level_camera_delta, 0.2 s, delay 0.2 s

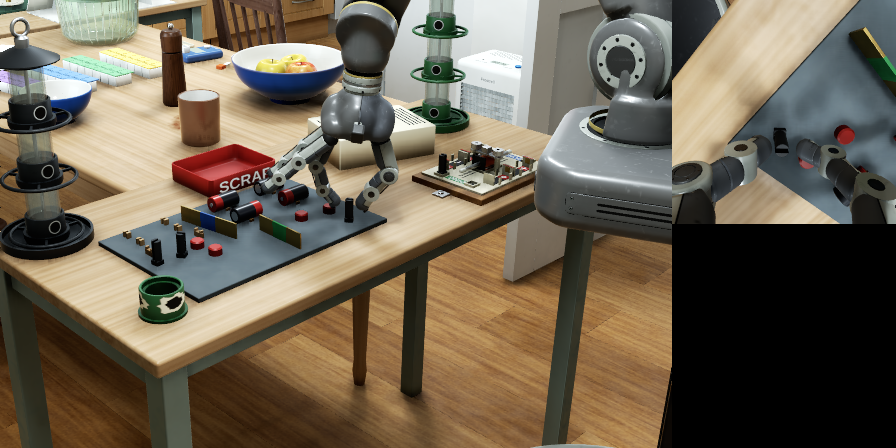R 24 592 1391, -10 100 1, -99 -10 8, 23, tips 0 -24 176, 30 125 157, 0 22 178, -30 124 157. Base. Camera 1403, 0 42 91, 100 -1 0

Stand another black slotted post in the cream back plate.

R500500500500500500492t500504500i500500500m500496500r500500500 B500500500
